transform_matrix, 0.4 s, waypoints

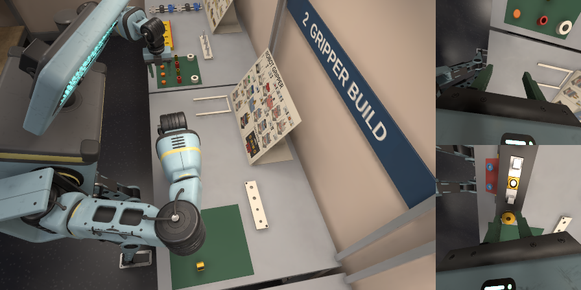R 365 -63 156, 0 0 -100, 93 37 0, 32. L 328 399 170, 1 -1 -100, 100 0 1, 64. Base. Camera 384 -565 971, 13 56 -82, 98 -18 3
right matrix: -0.365 0.931 0.004 0.365 0.931 0.365 -0.005 -0.063 -0.006 0.002 -1.000 0.156; gripper: 0.032
left matrix: 0.002 1.000 0.006 0.328 1.000 -0.002 -0.005 0.399 -0.005 0.006 -1.000 0.170; gripper: 0.064
base: 0.000 0.000 0.000

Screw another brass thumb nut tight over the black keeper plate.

right matrix: -0.707 0.707 0.005 0.365 0.707 0.707 -0.003 -0.063 -0.005 0.002 -1.000 0.156
left matrix: 0.002 1.000 0.005 0.328 1.000 -0.002 -0.005 0.398 -0.005 0.005 -1.000 0.169
